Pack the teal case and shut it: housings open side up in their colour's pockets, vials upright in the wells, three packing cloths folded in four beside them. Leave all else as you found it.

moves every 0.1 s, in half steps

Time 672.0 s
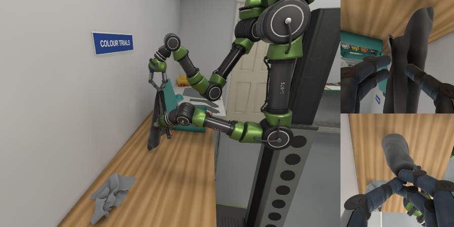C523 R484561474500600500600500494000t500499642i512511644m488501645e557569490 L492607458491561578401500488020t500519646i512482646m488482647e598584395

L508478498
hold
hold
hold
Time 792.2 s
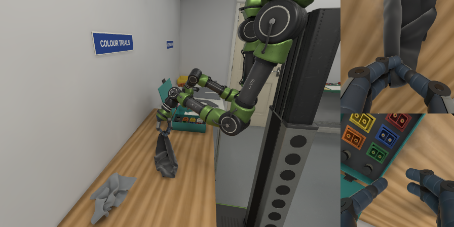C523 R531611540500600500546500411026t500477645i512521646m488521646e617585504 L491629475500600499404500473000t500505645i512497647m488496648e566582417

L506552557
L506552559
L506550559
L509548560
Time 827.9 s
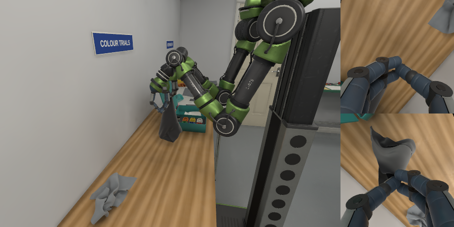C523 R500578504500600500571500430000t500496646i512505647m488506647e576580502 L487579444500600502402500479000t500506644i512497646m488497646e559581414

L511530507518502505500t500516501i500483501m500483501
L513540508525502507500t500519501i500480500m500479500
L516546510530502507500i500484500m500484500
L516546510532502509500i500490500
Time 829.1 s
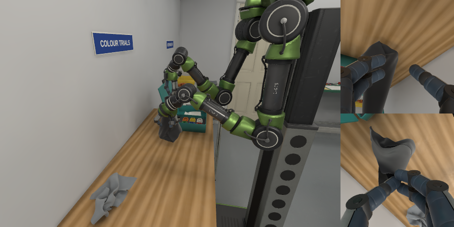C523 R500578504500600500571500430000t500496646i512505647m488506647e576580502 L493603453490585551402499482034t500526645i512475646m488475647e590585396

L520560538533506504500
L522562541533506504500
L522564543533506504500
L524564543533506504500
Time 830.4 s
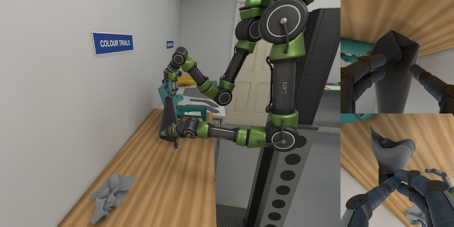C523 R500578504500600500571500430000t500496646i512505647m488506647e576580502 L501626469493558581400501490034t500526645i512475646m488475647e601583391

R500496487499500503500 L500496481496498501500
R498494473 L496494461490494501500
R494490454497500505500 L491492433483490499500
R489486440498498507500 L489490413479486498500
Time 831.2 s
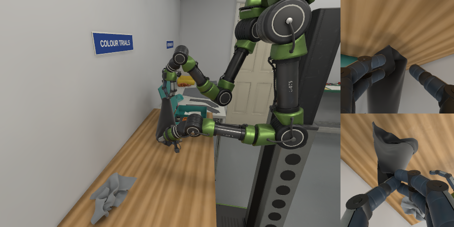C523 R497575487494600498572503431000t500496646i512505647m488506647e573578496 L497624445483573566403498478034t500526645i512475646m488475647e608582393

R488494435497498509500 L489494407472482498500
R488496435496498508500 L490494409472482498500
R490498436 L491496413471484495500
R488498437 L489496413469488489500
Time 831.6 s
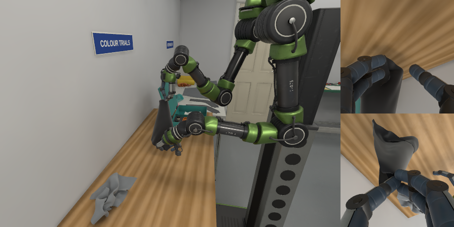C523 R494575476490599497573505432000t500496646i512505647m488506647e572577492 L494623429479583552405495469034t500526645i512475646m488475647e609582396

R489500438 L488498416466490486500
R487502439499500498500 L488500418465490484500
R489504440 L489500420465490482500
R490504442499500498500 L492500421465488482500
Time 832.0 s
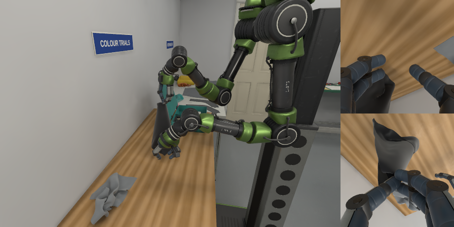C523 R492575466491600497573504432000t500496646i512505647m488506647e569575487 L493624416484592536407498464034t500526645i512475646m488475647e604583398

R491506444499498498500 L491502425465488482500
R491506444 L493504427465490482500
R489508447499500498500 L492504429465490482500
R490510449 L493504431467490483500
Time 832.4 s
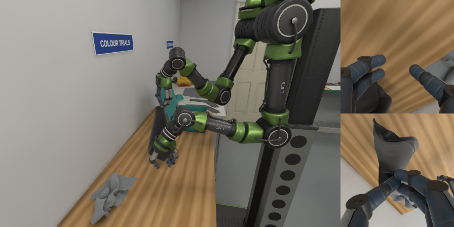C523 R489577456493600497573503432000t500496646i512505647m488506647e566572482 L491625402493599515409500459034t500526645i512475646m488475647e596584398

R492510456499500498500 L494506443472490486500
R496508468 L497504457477494488500
R498504482 L499502477486496494500
L501498491
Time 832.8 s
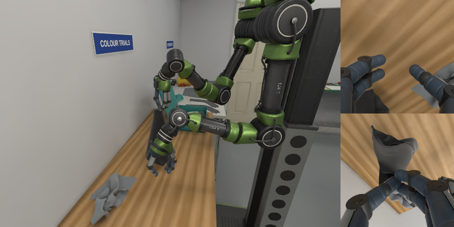C523 R488578450494600497573503432000t500496646i512505647m488506647e565571479 L490626393500600501411500455034t500526645i512475646m488475647e591585399

hold
hold
hold
hold
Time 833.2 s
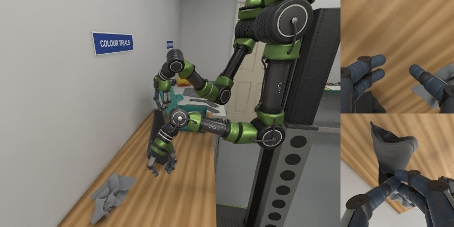C523 R488578450493600497573503432000t500496646i512505647m488506647e565571479 L490626393500600500411500454034t500526645i512475646m488475647e591585399

hold
hold
R503498503
R504498505 L503498501
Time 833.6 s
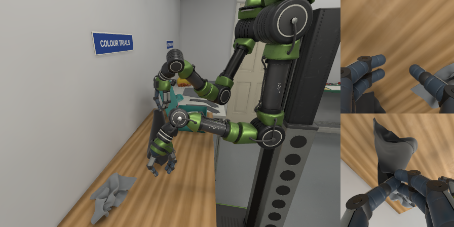C523 R488578450493600497573503432000t500496646i512505647m488506647e565571479 L490626393500600500411500454034t500526645i512475646m488475647e591585399

hold
hold
hold
hold
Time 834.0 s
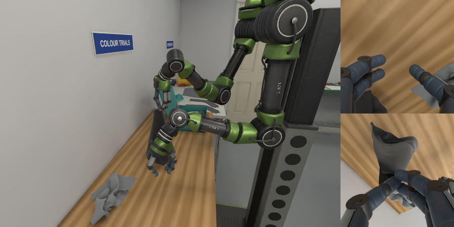C523 R488578450493600497573502432000t500496646i512505647m488506647e565571479 L490626393500600500411500454034t500526645i512475646m488475647e591585399

hold
hold
R503514501501500497500 Lt500495500i500505500m500505500
R503530503502500493500
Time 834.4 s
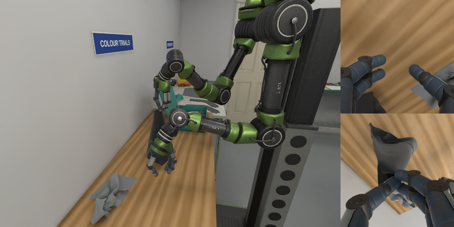C523 R488580450494600497573502432000t500496646i512505647m488506647e565571479 L490626393500600500411500454030t500524645i512477646m488477647e591585399

R505552509505500490500 Lm500505500
R505562517505500490500 L503500503t500499500i500501500m500501500
R508566531 L502500508t500494498i500504499m500505499
R512564544 L502500514t500498500i500502500m500502500
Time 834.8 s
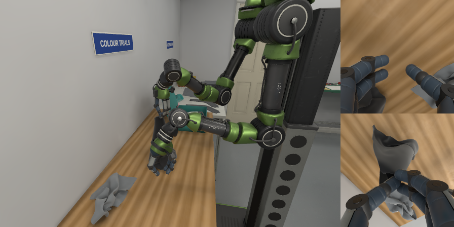C523 R488590453500600500573500432000t500496646i512505647m488506647e567572481 L490626393500600500411500454022t500519645i512481646m488481646e591585399

R516560558 L503498522t500495499i500504499m500504499
R519558565 L502498527t500501501i500501500m500500501
R517556568 L502498533t500496499i500503499m500504499
R515556567 L500498534t500501501i500499501m500499501
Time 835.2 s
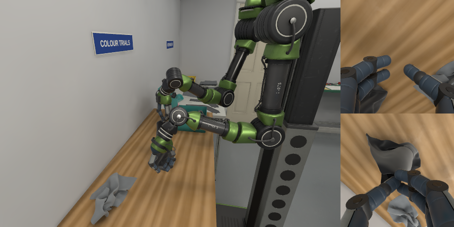C523 R491600464500600500573500432000t500496646i512505647m488506647e574577488 L490626398500600500411500454017t500517645i512483646m488483646e591585398

R516558562 L502500539
R514560558 L503502543
R514560558 L506502551m500499500
R514560558 L507502554t500501500
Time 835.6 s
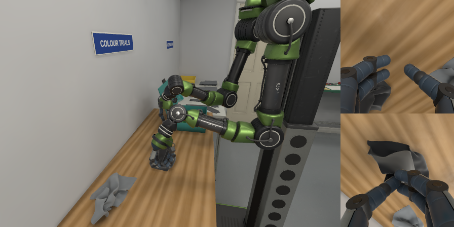C523 R493609473500600499573500432000t500496646i512505647m488506647e581581495 L490626404500600500411500454019t500518646i512482647m488482647e590585398

R514560558 L506504559
R514558558 L507506563
R513558561 L507506563
R513558561 L507506563
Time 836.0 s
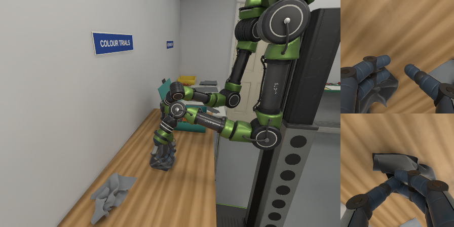C523 R495621484500600499573500432000t500496646i512505647m488506647e587583500 L491627416499600500411499454020t500519645i512482647m488482647e589585397

R515558560 L507504561
R515556560 L506504559
R516554562 L506504557
R516552562 L506506557
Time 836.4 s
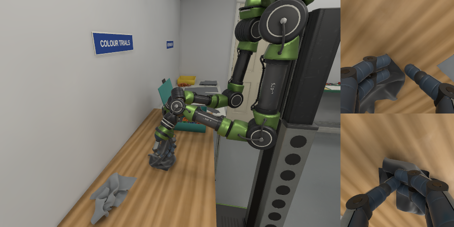C523 R497630493500600499573500432000t500496646i512505647m488506647e593584503 L492628425499600500411499454020t500519645i512482647m488482647e586585398

R516552564 L505506555
R516552564 L505504555
R517552566 L505504555
R517550566 L505504555
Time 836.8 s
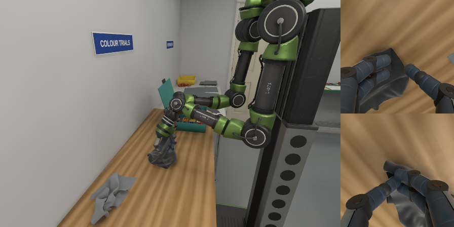C523 R500640506500600499573500432000t500496646i512505647m488506647e598585505 L492629435499600500411499454020t500519645i512482647m488482647e582585399

R517550566 L505506555
R516546564 L505504555
R516540556 L504504547
R512530544 L503502535
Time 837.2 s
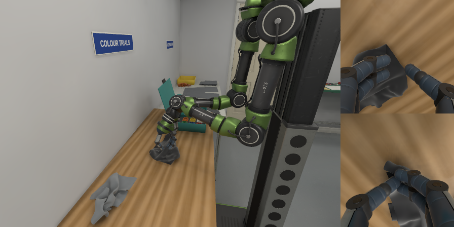C523 R502647515500600499573499432000t500496646i512505647m488506647e601585506 L493630443499600500411499454020t500519645i512482647m488482647e579585402

R508518525 L502502520
R504506511
hold
hold
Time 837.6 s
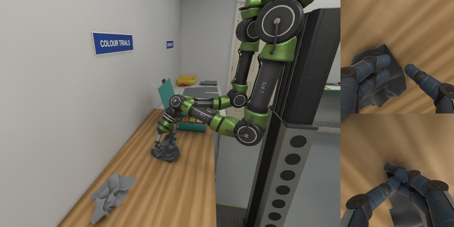C523 R503650519500600499573500432000t500496646i512505647m488506647e602585507 L493631446499600500411500454020t500519645i512482647m488482647e578585403

L502498499
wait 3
R501498497
hold
hold
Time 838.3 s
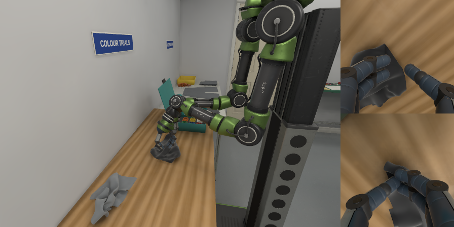C523 R503650518500600499573500432000t500496646i512505647m488506647e602585507 L493631446500600500411500454020t500519645i512482647m488482647e578585403

hold
R503500501 L506504506
R501502504 L511510513
R502504508 L516520524
R503504510 L521526533499500498500
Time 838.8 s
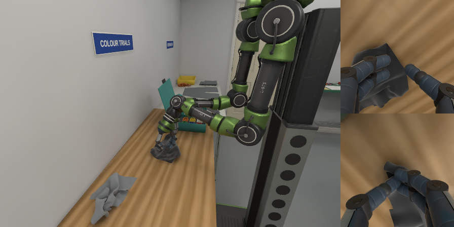C523 R503650519500600499573500432000t500496646i512505647m488506647e602585507 L494632448499600500411500454020t500519645i512482647m488482647e578585403

R504504513 L523530539
R504504513502500499500 L523530541
R502504514 L523530541
R502504514 L525530540
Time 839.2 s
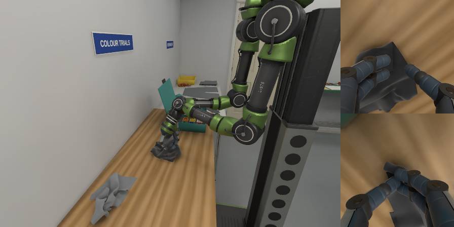C523 R503651521500600500573500432000t500496646i512505647m488506647e602585507 L497637454500600500411500454020t500519645i512482647m488482647e577585405

R502504514 L525530540
R504504513 L525530538
R504504511 L521526533
L516520524
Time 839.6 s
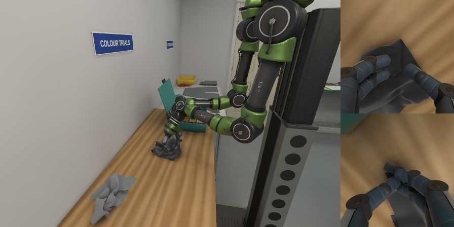C523 R503652523500600500574500432000t500496646i512505647m488506647e602585507 L501642461500600500411500454020t500519645i512482647m488482647e576585407

R501502504 L511512513
hold
L503500501
R502498499
hold
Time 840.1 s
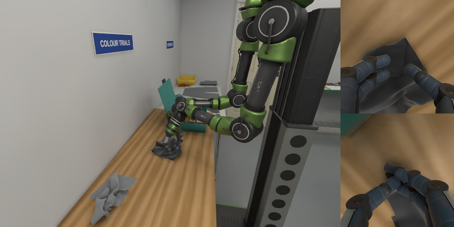C523 R503652524500600500573500432000t500496646i512505647m488506647e602585507 L503645464500600500411500454020t500519645i512482647m488482647e576585407

hold
L503504503
L503510510
L505518517
L505524522501498502500
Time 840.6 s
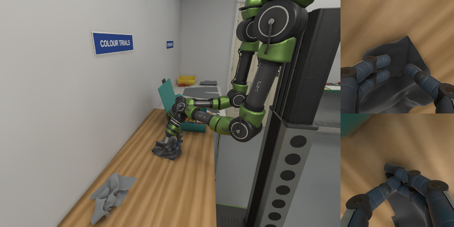C523 R503652524500600500573500432000t500496646i512505647m488506647e602585507 L503647466500600500411500454020t500519645i512482647m488482647e575584408

L507530523
L507534521
L505536515
L503536510
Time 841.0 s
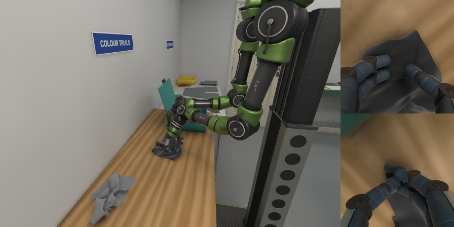C523 R503652524500600500574500432000t500496646i512505647m488506647e602585507 L504652469500600500411500454020t500519645i512482647m488482647e574584411

L503532503
L503524501
L502514499
hold
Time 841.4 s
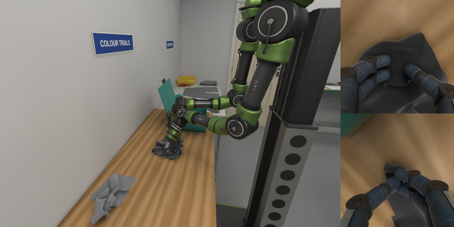C523 R503652524500600500574500432000t500496646i512505647m488506647e602585507 L504657470500600500411500454020t500519645i512482647m488482646e573584412

hold
hold
L503502495
L503502489
L503502482
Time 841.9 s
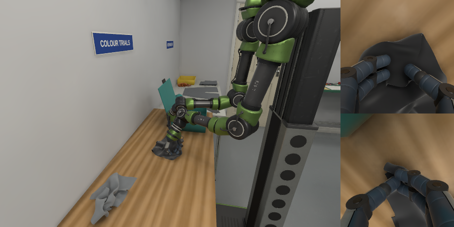C523 R503652524500600500574500432000t500496646i512505647m488506647e602585507 L504657469500600500411500454020t500519645i512482647m488482646e573584411

L503500476
L502500472
L501500470
L501500470m500499501
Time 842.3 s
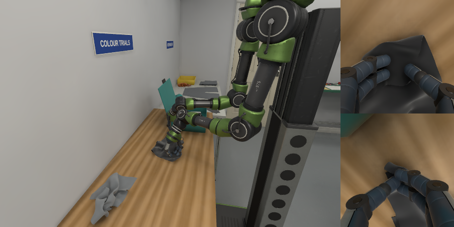C523 R503652524500600500573500432000t500496646i512505647m488506647e602585507 L504657465500600500411500454020t500519645i512482647m488482646e575584409

L502500472
L502500472
L500500473
L500502473
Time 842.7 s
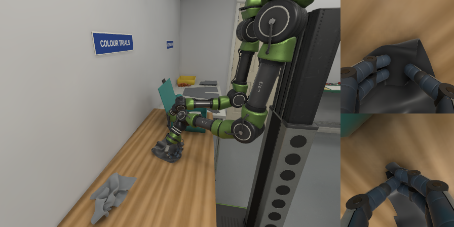C523 R503652524500600500573500432000t500496646i512505647m488506647e602585507 L504657460500600500411500454020t500519645i512482647m488481647e577585406

L502502474
L502502472m500500499
L502500472
L501500477
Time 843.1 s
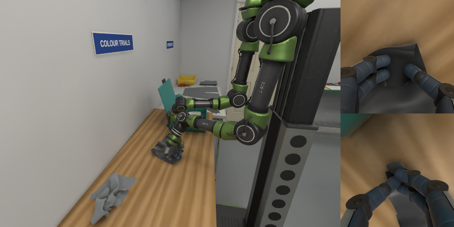C523 R503652524500600500573500432000t500496646i512505647m488506647e602585507 L504657456500600500411500454020t500519645i512482647m488482646e579585404

L503500482
Ri500483491 L501500489
hold
L501500497m500501500
Li500501500
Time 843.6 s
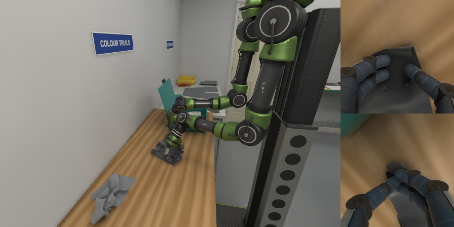C523 R503652524500600500573500432000t500496646i512505647m488506647e602585507 L504657454500600500411500454020t500519645i512482647m488482646e580585403

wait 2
L501502496
L502502493
L500502487
L501502483
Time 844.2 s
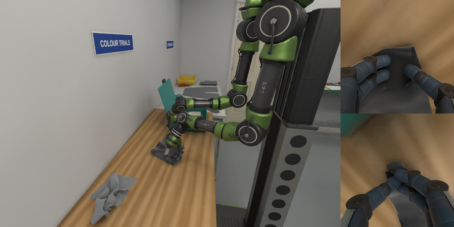C523 R503652524500600500573500432000t500496646i512505647m488506647e602585507 L503657453500600500411500454020t500519645i512482647m488482646e580585402

L502502480
L502502480m500500501
L502502479
L502502479
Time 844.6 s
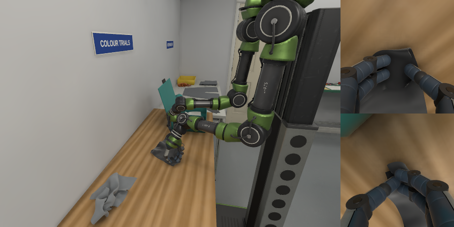C523 R503652524500600500573500432000t500496646i512505647m488506647e602585507 L503657451500600500411500454020t500519645i512482647m488482647e581585401

L503502478
L502504480
L503504482m500499500
L501502485
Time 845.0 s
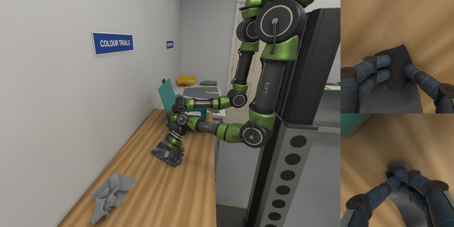C523 R503652524500600500573500432000t500496646i512505647m488506647e602585507 L503657448500600501411500454019t500519645i512482647m488482647e582585400

hold
Lt500501500
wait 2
L504502492t500501501
L503502489i500499500
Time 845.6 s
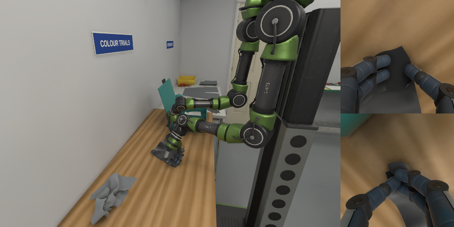C523 R503652524500600500573500432000t500496646i512505647m488506647e602585507 L503657447500600500411500454020t500519645i512482647m488482647e583585399

L503502482
L502502479
L500502475
L500502475
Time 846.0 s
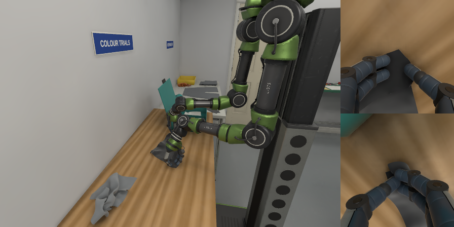C523 R503652524500600500573500432000t500496646i512505647m488506647e602585507 L503657444500600500411500454020t500519646i512481646m488482646e584585398

L498502475i500501500
L500502475t500502500
L502502479
L502502480
